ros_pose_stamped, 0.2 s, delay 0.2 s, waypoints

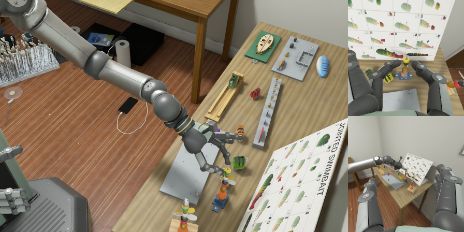R 479 -99 414, 55 83 -7, 83 -54 15, 126, tips 0 -75 145, 23 74 147, 0 74 147, -23 74 147. L 762 322 191, 83 4 -55, 5 -100 0, 23, tips 0 21 145, 23 -102 130, 0 -19 147, -23 -102 129. Base. Camera 971 -262 1075, -36 55 -75, 82 57 3
right_pose: {position: {x: 0.4785, y: -0.0992, z: 0.4140}, orientation: {x: -0.617, y: -0.394, z: -0.624, w: 0.274}}
right_gripper: {position: 0.1261}
right_thumb: {thumb_x: 0.0000, thumb_y: -0.0753, thumb_z: 0.1451}
right_index: {index_x: 0.0230, index_y: 0.0736, index_z: 0.1467}
right_middle: {middle_x: 0.0000, middle_y: 0.0736, middle_z: 0.1467}
right_ring: {ring_x: -0.0230, ring_y: 0.0736, ring_z: 0.1467}
left_pose: {position: {x: 0.7616, y: 0.3218, z: 0.1910}, orientation: {x: -0.880, y: -0.023, z: -0.474, w: 0.012}}
left_gripper: {position: 0.0231}
left_thumb: {thumb_x: 0.0000, thumb_y: 0.0213, thumb_z: 0.1448}
left_index: {index_x: 0.0230, index_y: -0.1018, index_z: 0.1299}
left_middle: {middle_x: 0.0000, middle_y: -0.0194, middle_z: 0.1470}
left_ring: {ring_x: -0.0230, ring_y: -0.1022, ring_z: 0.1295}
base: {forward: 0.0000, left: 0.0000, turn_left: 0.000}

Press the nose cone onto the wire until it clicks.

right_pose: {position: {x: 0.4785, y: -0.0994, z: 0.4140}, orientation: {x: -0.616, y: -0.395, z: -0.624, w: 0.273}}
left_pose: {position: {x: 0.7231, y: 0.3070, z: 0.1510}, orientation: {x: -0.879, y: -0.028, z: -0.475, w: 0.013}}
left_gripper: {position: 0.0239}
left_thumb: {thumb_x: 0.0000, thumb_y: 0.0211, thumb_z: 0.1456}
left_index: {index_x: 0.0230, index_y: -0.1029, index_z: 0.1287}
left_middle: {middle_x: 0.0000, middle_y: -0.0190, middle_z: 0.1469}
left_ring: {ring_x: -0.0230, ring_y: -0.1017, ring_z: 0.1295}
base: {forward: -0.0001, left: 0.0008, turn_left: 0.000}
